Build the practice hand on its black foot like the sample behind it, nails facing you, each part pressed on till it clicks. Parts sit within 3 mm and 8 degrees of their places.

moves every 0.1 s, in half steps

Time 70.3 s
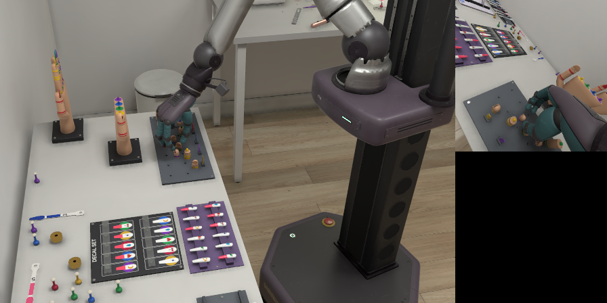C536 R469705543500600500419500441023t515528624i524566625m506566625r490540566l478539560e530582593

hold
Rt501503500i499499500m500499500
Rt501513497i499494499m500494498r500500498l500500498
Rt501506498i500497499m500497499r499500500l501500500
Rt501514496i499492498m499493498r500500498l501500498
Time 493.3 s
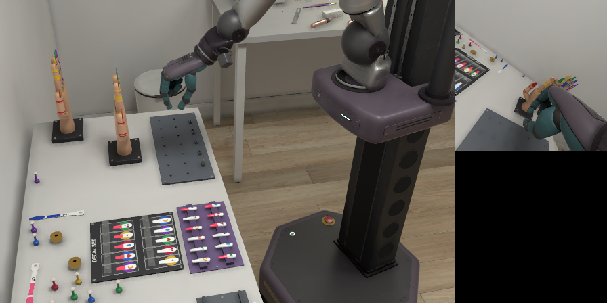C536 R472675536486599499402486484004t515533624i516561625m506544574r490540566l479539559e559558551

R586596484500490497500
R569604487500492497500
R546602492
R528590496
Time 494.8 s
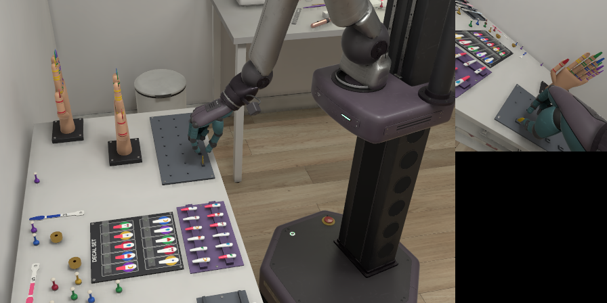C536 R486704534488599498403488479004t515533624i516561625m506544574r490540566l479539559e540570538

R499520502
R499524502
R499522502500500500500
R500518503
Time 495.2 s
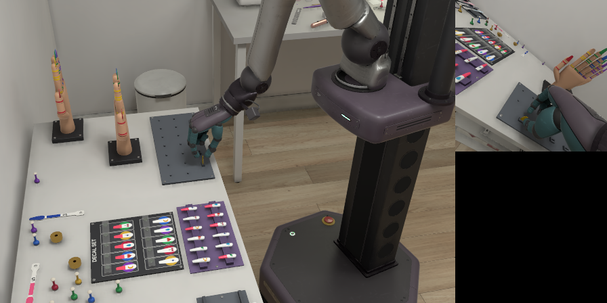C536 R486708534488599497403488478004t515533624i516561625m506544574r490540566l479539559e535574537

R502510501
hold
hold
hold
Rt500504500i500495500
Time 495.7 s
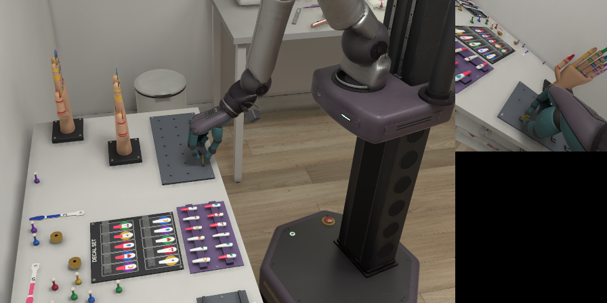C536 R486709534488599497403488478004t515533624i516561625m506544574r490540566l479539559e534575536

hold
Ri501495500
Rt500504500i501495500
Ri501495500
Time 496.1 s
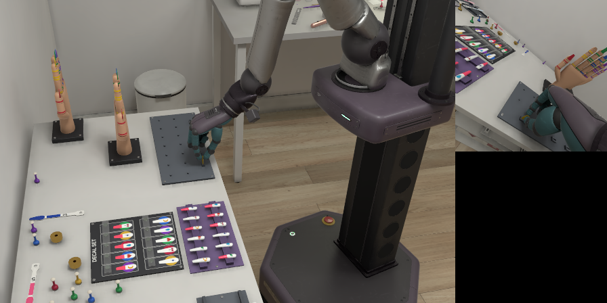C536 R486709534488599497403488478000t515538624i517555626m506544574r490540566l479539559e534575536

Rt500504500i500495499
Rt500502500i500497499
Rt500504499i500495499m500500499
Rt501508497i502492497m501500497r500500498l500500498
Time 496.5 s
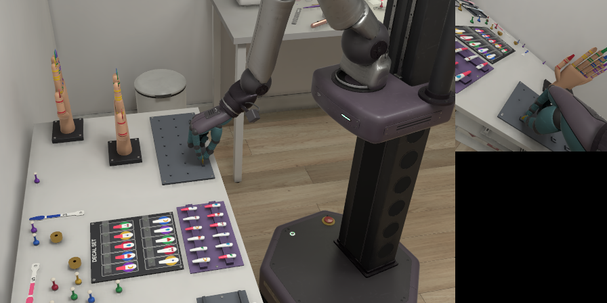C536 R486709534488599497403488478000t515539624i516553626m506544574r490540566l479539559e534575536

Rt501511496i502488496r500500497l501500497
Rm500500497
Rt501511496i502488496m500500497r500500497l501501497
Rm500500497r500500497
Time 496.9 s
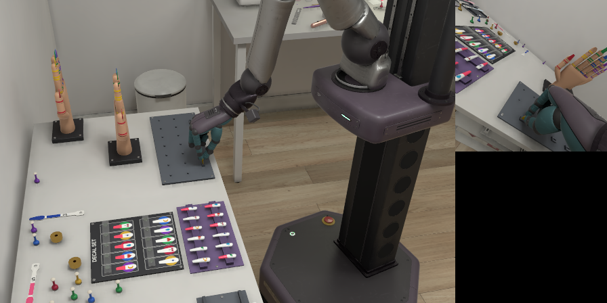C536 R486709534488599497403488478000t515540624i517552626m506544570r490540562l479540555e534575536

R500494503m500500497l500501498
R500490503m500500497r500501497l500500498
R502482501
R499478502m500500497r500501497l500501498
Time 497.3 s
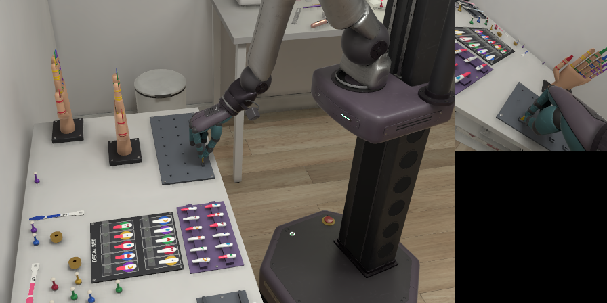C536 R486707534488599497403488478000t515539624i518551626m506544566r490541559l479540553e535574537

R490470503
R476464505500502500500i501490496m500500497r500501498l500501498
R461452506500504500500
R450440508500506500500
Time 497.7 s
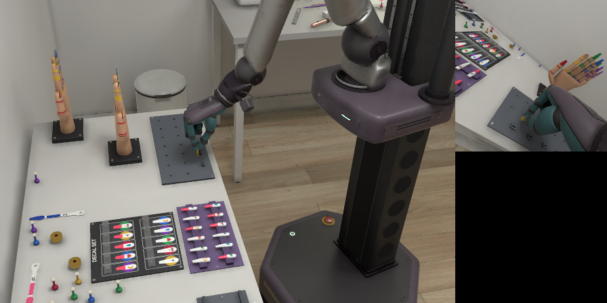C536 R481700534488599497403488480000t515540624i518551626m506544563r490542557l478541551e540570540

R437424508t502511496m500501499r500501499l500501500
R428414509500506500500
R423406510500506500500
R420404511500508500500
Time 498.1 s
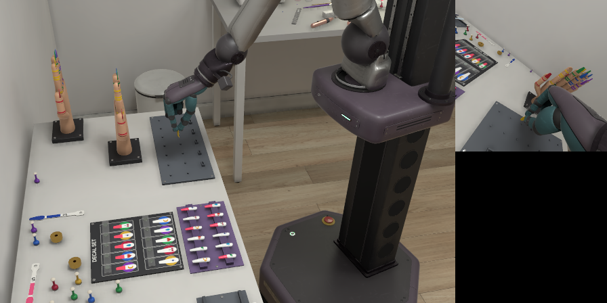C536 R469686535488599498402488483000t515540624i518552626m506545562r490543556l478542551e547564547

R417404511499508502500
R417404511499508502500
R420404511502506501500
R420402511502506501500
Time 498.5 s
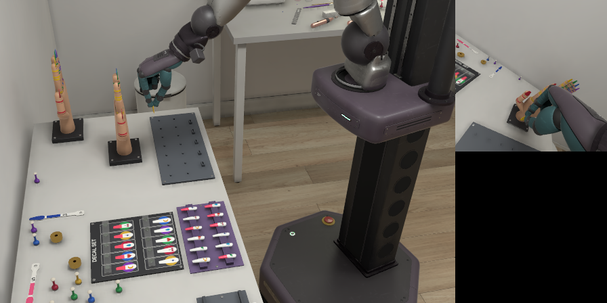C536 R454669537488599498402488487000t515540624i518552626m506545562r490543556l478542551e551561554

R423406510500506500500
R426412510499506502500t503511496
R434424509499506502500
R445438507499506502500
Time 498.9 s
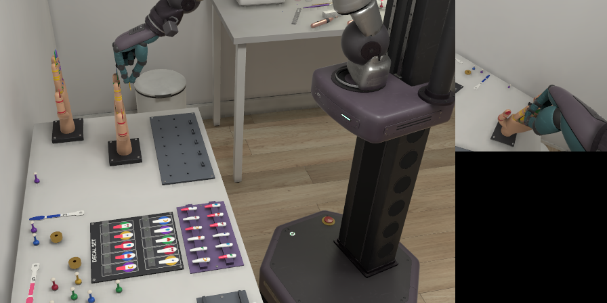C536 R441655539488599499401488491000t516540624i518552626m506545562r490543556l478542551e550561559

R459460505
R471480506
R485492504500502500500
hold
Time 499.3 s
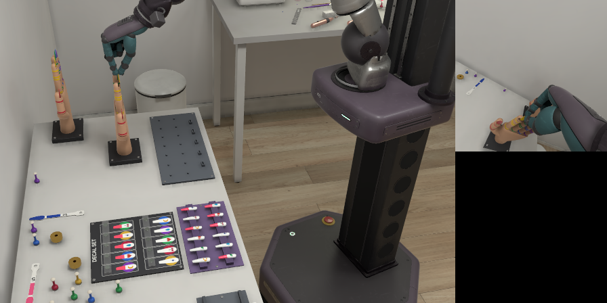C536 R436651539488599499401488493000t516540624i518552626m506545562r490543556l478542551e547562559

hold
hold
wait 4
R502502501502502507500
R503506502504504511500
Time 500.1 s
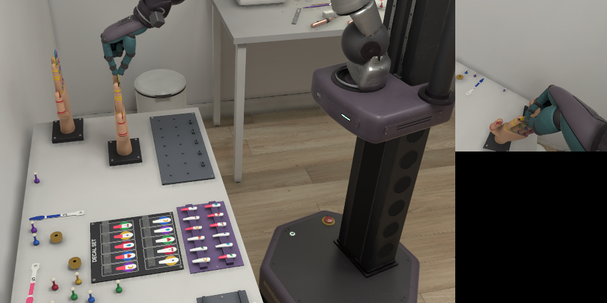C536 R436651539487599499401487493000t516540624i518552626m506545562r490543556l478542551e547562558

R504508501504504511500t504511496
R503508500
R497508500
hold
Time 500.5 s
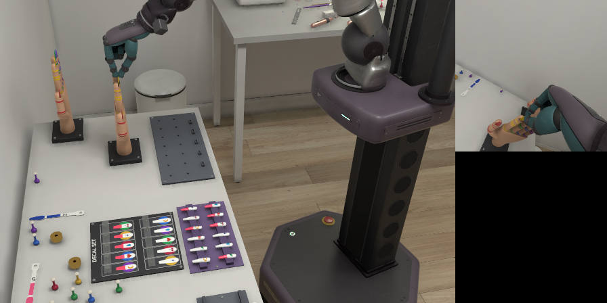C536 R436653539482598501402482495000t517540624i518552626m506545562r490543556l478542551e548562554

R496506502
R500506500
R502508501
R504506501
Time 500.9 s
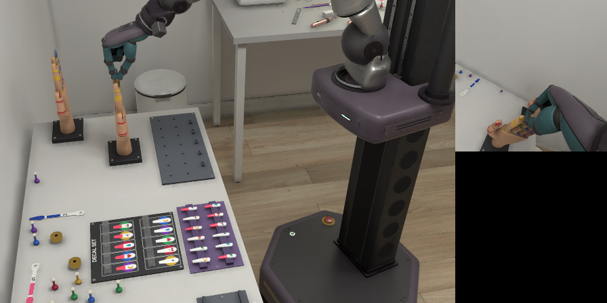C536 R435654539482598501402482495000t517540624i518552626m506545562r490543556l478542551e547563554

R503504502
hold
hold
R502502501t504518493i502481492m500500501
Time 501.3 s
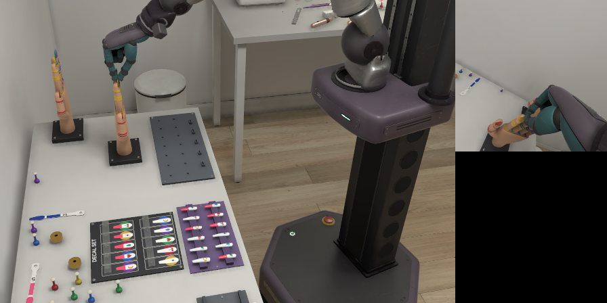C536 R436655539482598501402482495000t517540624i518552626m506545562r490543556l478542551e547563554

R504508501t505527487i505472485r500500501
R506516502t505529486i505471484
R506522502i506471484r499500500
R506526502
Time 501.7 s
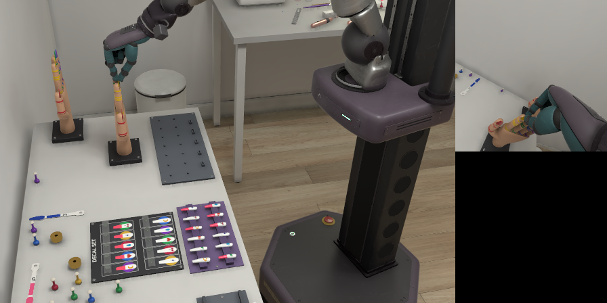C536 R436655539481598501402481495000t516541624i517551625m506545563r490543557l478542551e547563553

R505526504m500500499
hold
R503524502t503528486i506470483
hold
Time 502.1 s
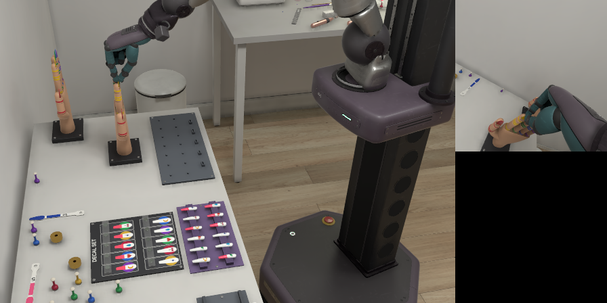C536 R436656539481598501402481495000t515542623i517552626m506545562r489543556l478542551e546563553

hold
R502514501t503522490i505474487
R502506501t503519492i505477489r500501499
R500500503t503516494i504479491
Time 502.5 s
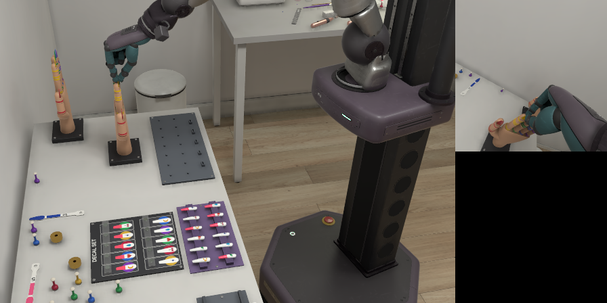C536 R436656539481598501402481495000t515542623i516552626m506545562r489543556l478542551e547563553

R500498503t502515494i503481492
Rt502514495i503483493
Rt502513495i503484493
Rt501513495
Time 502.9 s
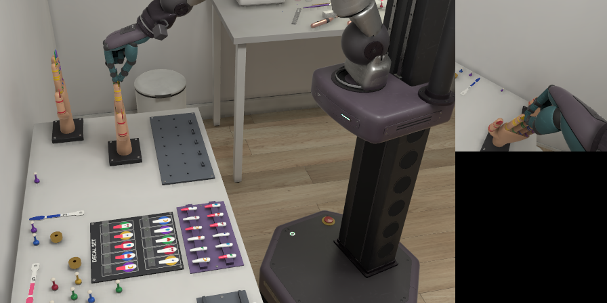C536 R436655539482598501402482495000t517541624i521552626m506545562r489543556l478542551e547563554

Ri499485494
Rt498512496
Rt499512496i495486494
Rt500506498i497492497
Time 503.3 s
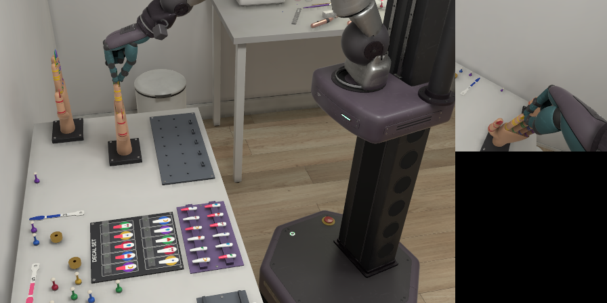C536 R436655539482598501402482495000t516541624i521551626m506545562r489543556l478542551e547563554

R502500501t502500500i503499500
Rt503498500i506501500
Rt502496500i504503500
Rt500493500i501509499m500499503r500499502l500499501
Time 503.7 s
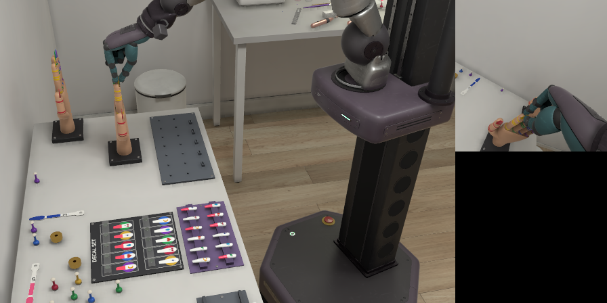C536 R436655539482598501402482495000t517538624i523552626m506545562r489543556l478542551e547563554

Rt499492500i497513499m500499507r500498506l501498505
Rt498495500i495509498m500499509r500499504l500499503
Rt498499500i494503500m500499507r501497504l501498505
Rm500500505r500498504l501499504
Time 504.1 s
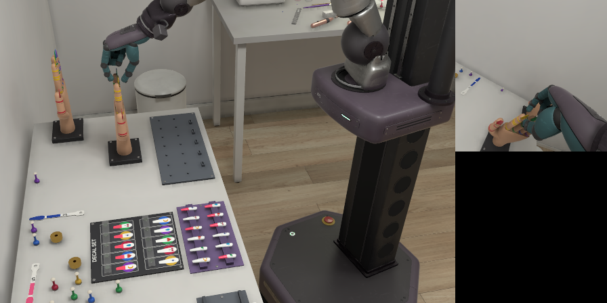C536 R436656539482598501402482495006t515532624i519563625m506543571r490541561l478540555e547563554

Ri497498500r500499505
Rt500497501i498503500
R502494501m500500501l500500501
R502488501t500497500
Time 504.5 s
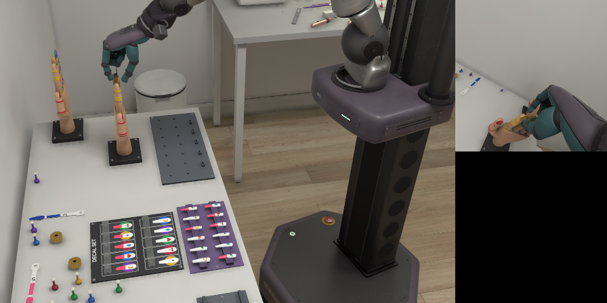C536 R436655539482598501402482495008t515530625i516564626m506544574r490540566l479539559e547563554

R502480501
R502476501
R500480500507496498500
R500488497514490495500
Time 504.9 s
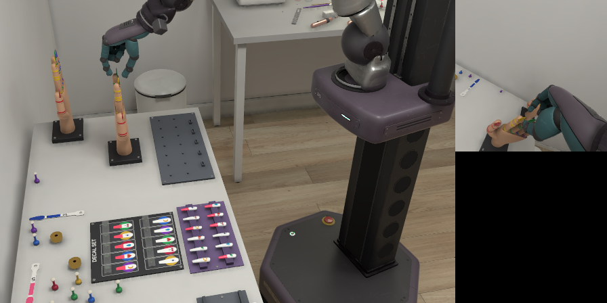C536 R436652539482598502402482494010t515529624i516565626m506543574r490540566l478539559e548562555

R499494494522484491500
R498496493527480490500
R498496493533476489500
R498496493534472491500
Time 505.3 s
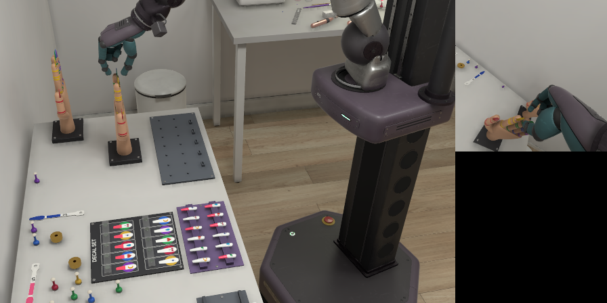C536 R435651539487598515402490481010t515529624i516565626m506543574r490540566l478539559e546563554

R499498492532472491500
R499502494526476495500
R500508497518482496500
R502512497511488498500
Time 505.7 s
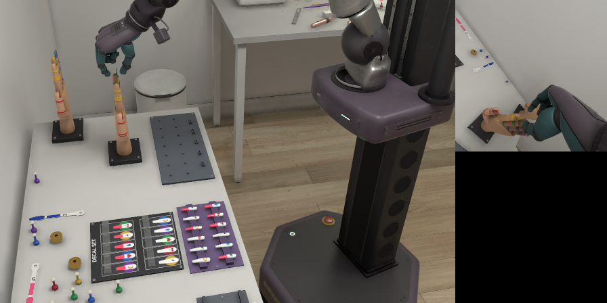C536 R435652538488595530406499466010t515529624i516565626m506543574r490540566l478539559e544564554

R503508500506494499500
hold
R502500501
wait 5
R502504501500502500500
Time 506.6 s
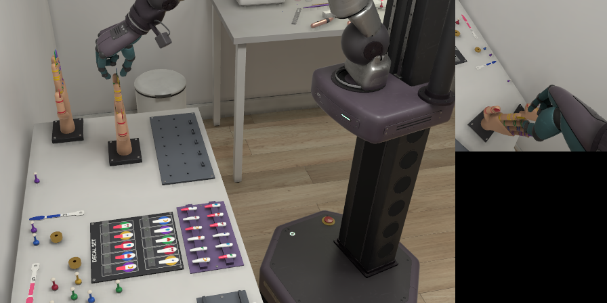C536 R435653538487594532407500463010t515529624i516565626m506543574r490540566l478539559e544565554

R502512501500504500500
R502522501
R502530501
R502532501
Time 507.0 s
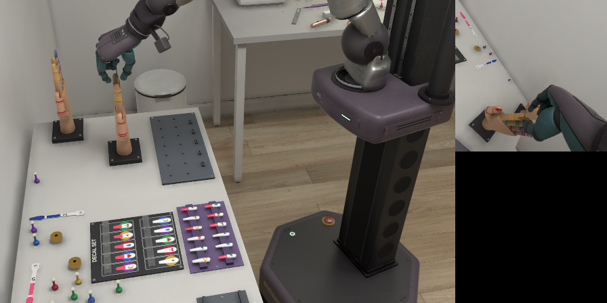C536 R435656538488594532406500465010t515529624i516565626m506543574r490540566l478539559e542565552

R502528501
R502520501
R500516503
hold
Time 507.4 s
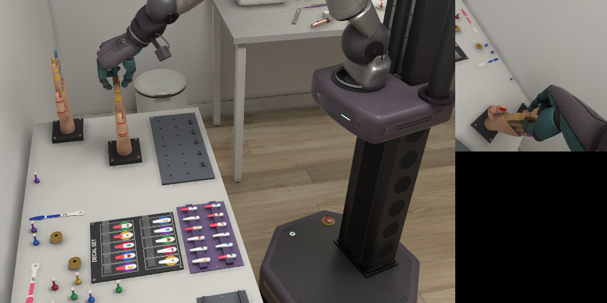C536 R435660538488594532406500465010t515529624i516565626m506543574r490540566l478539559e541567551

hold
hold
hold
Rt500505500i500494500
hold
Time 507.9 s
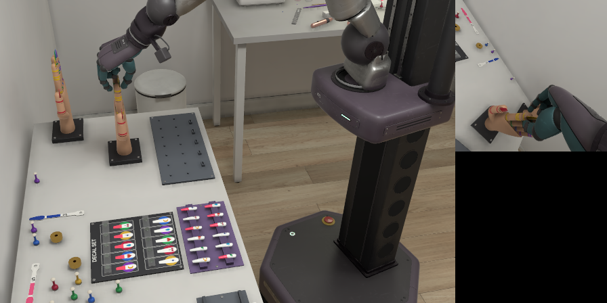C536 R435661538488594532406500465007t515531624i515562626m506543574r490540566l478539559e540567551

Rt500505500i500494500
Rt500499500i500495500
Rt501505498i501493497m500500499
Rt501511496i502488495m500500497r500500497l501500498
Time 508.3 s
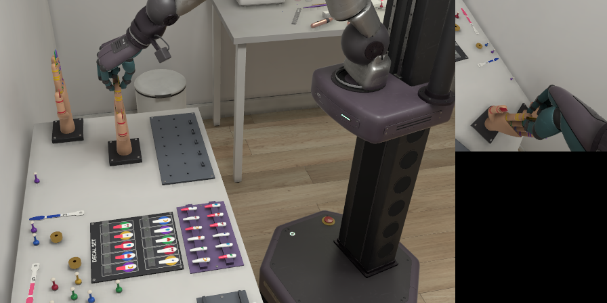C536 R435661538488594532406500465004t515532624i516558626m506543574r490540566l478539559e540567551

Rt502517495i503486494
Rm500500497r500500497l501500497
Ri502486495m500500497r500500497
Rm500500497l501500498
Rt502515495i502485494m500500497r500500497l500500498
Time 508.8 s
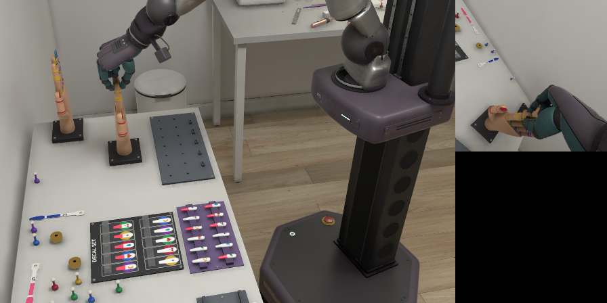C536 R435661538488594532406500465002t515534624i516558625m507544569r490540561l479539555e540567551

Rt502516495i503484494m500500497l500500498
Rm500500497r500501497l500500498
Rm500500497r500501497l500501498
R503498500500502500500m500500497l500501498
R502498501500510500500
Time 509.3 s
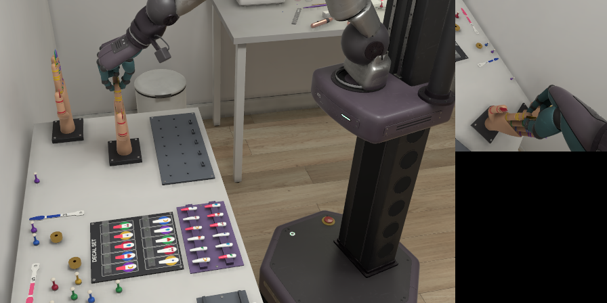C536 R435661538488594532406500465002t515534624i516558625m507544565r490541557l478540552e540567551

R502498501500520500500m500501498r500501499l500501499e499506477
R500498500500532500500
R500498500500540500500
R499498502500538500500r499501499l500501499
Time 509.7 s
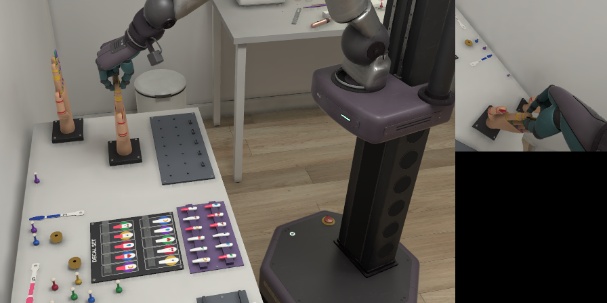C536 R435661538494594533402500481003t514534624i517558625m507545563r490542557l478541551e540568545

R500498500500532500500
R500498503502520501500t505516494r500502499
hold
R502498501
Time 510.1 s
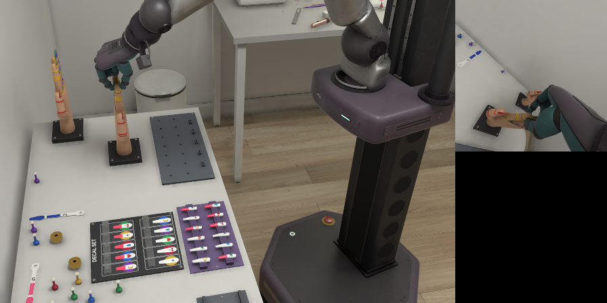C536 R435661538498594534400500495003t514534624i517558625m507545563r490543556l478542551e540570540

hold
hold
hold
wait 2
R500498503
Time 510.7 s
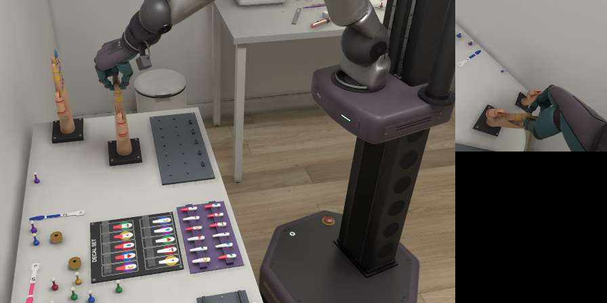C536 R435661538498594535400500495003t514534624i517558625m507545563r490544556l478542551e540570540

R499498504t506517494i502485494
hold
hold
hold
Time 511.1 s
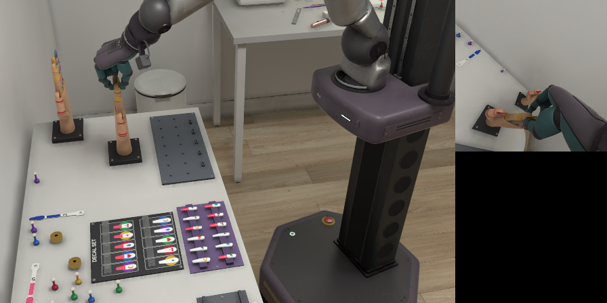C536 R434661538498594535400500495003t515534624i516558625m507545563r490544556l478542551e540570540

Rt504516495
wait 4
Rt502509498i501493498
Rt500500499i500499500
Rt500498500i500502500
Rt500496500i499504500
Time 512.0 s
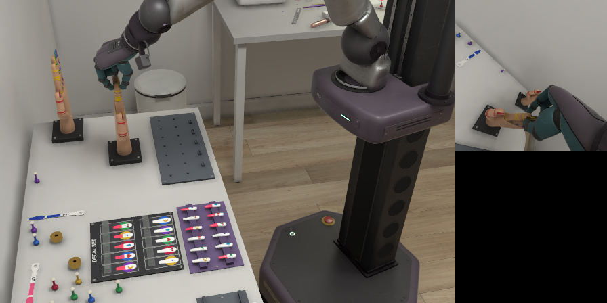C536 R434661538498594535400500495006t515531624i516559626m507545563r490544556l478542551e540570540

hold
Ri500503500
Ri500503500m500498503r500498504l501498503
Rm500498505l500499503
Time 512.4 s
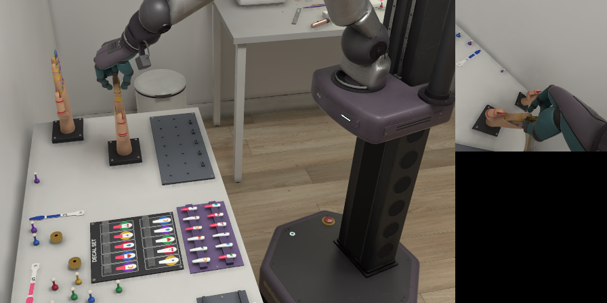C536 R434661538498594535400500495010t515529624i516563625m507544565r490542558l478541552e540570540

Ri499502500m500499507r500498507l501498506
Rr500500504l500499503
Rr500500504
Rm500500502l500500502
Rm500500502r500500502
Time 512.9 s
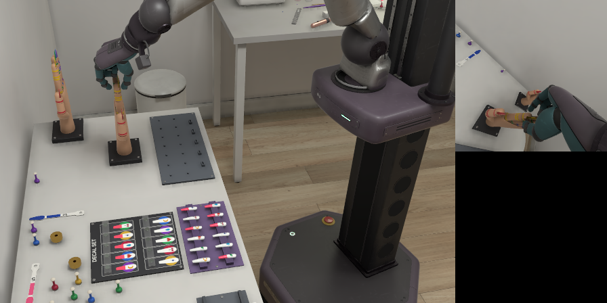C536 R434661538498594535400500495010t515529624i515565626m507543571r490541564l478540557e540570540

Rm500500502r500500502
Rm499500502l500500502
R500494503m499500502r500499501
R500488503
R502480501m500501501l501499501
R502474501
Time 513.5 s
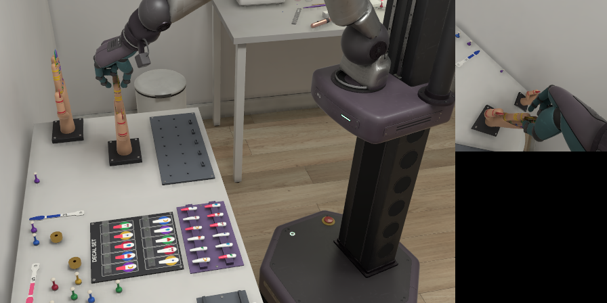C536 R434659538498594535400500495010t515529624i515565626m506543574r490540566l478539559e540569540

R502468501
R502466501
R502472501
R502480501
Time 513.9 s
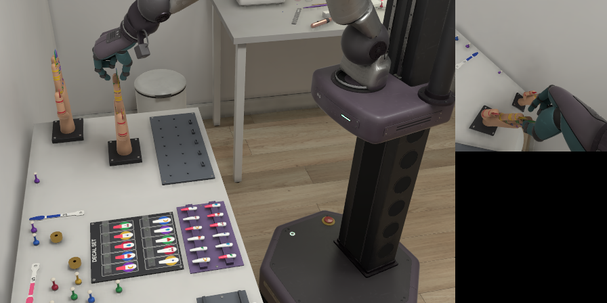C536 R434654538498594535400500495011t515529624i515565626m506544574r490540566l479539560e542568542

R502490501
hold
hold
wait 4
R504502501498496499500
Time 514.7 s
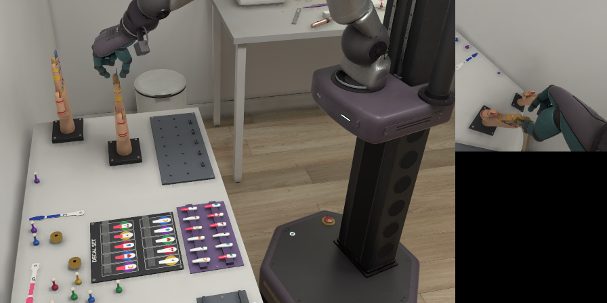C536 R434653538498594535400500495011t515529624i515565626m506544574r490540566l479539560e542568542

R506508499498492499500
R506518499
R503526500
R502532501
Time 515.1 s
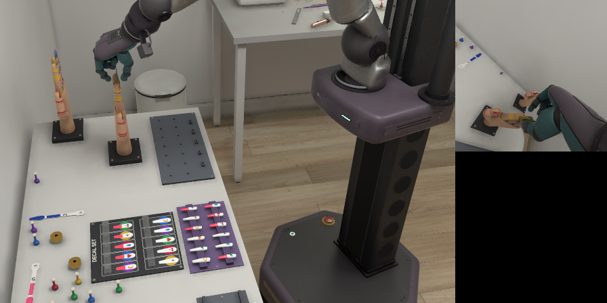C536 R435656538498594534400500492011t515529624i515565626m506544574r490540566l479539560e542568543

R502530501
R503524502
R502514501
hold
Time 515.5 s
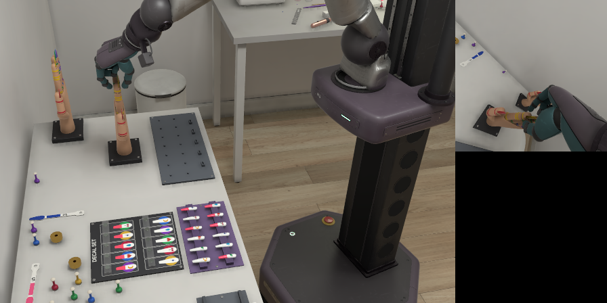C536 R435661538498594534400501492011t515529624i515565626m506544574r490540566l479539560e540569541

R502502501
R502500501
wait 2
Rt500504500i500495500
hold
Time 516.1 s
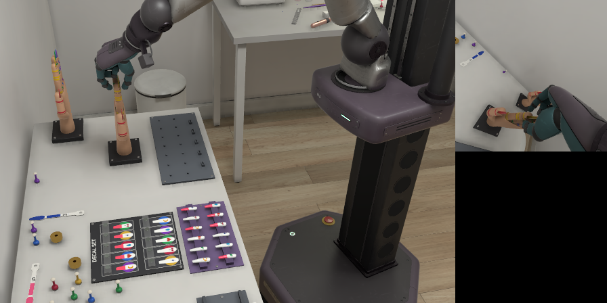C536 R435661538498594534400500492010t515529624i515564626m506544574r490540566l479539560e540569541

Rt500504500i501494500
Rt500504500i501494500
Rt500504500i500499500
Rt501505499i501494498l500500499
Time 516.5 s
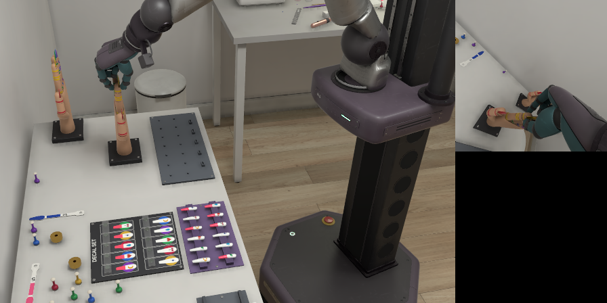C536 R435661538498594534400500492004t515533625i516560626m506544574r490540566l479539560e540569541

Rt501510497i502489496m500500497r500500497l500500498
Rt502514495i503484494l501500497
Rt501514495m500500497r500500497
Rt501516495i502483494m500500497r500500497l501501497
